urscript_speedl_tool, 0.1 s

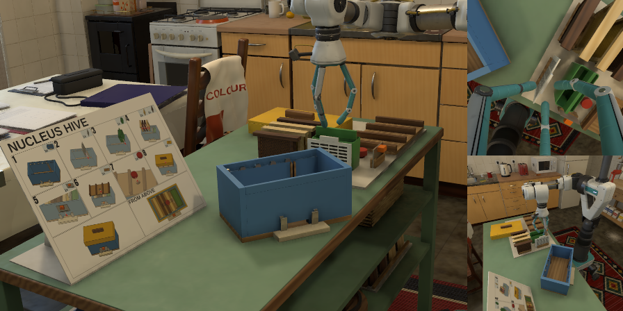R 213 472 1546, 1 100 0, 54 -1 84, 35, tips 0 -24 200, 21 12 199, -21 12 200. Base. Camera 631, -2 34 94, 100 5 0

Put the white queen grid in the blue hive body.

speedl(in_tool([0.008, 0.001, 0.007, 0.00, 0.00, 0.00]), a=5)
rq_move(203)
set_thumb([0.000, 0.000, 0.000])
set_index([0.000, 0.000, 0.000])
set_middle([0.000, 0.000, 0.000])
set_base([0.000, 0.000, 0.00])
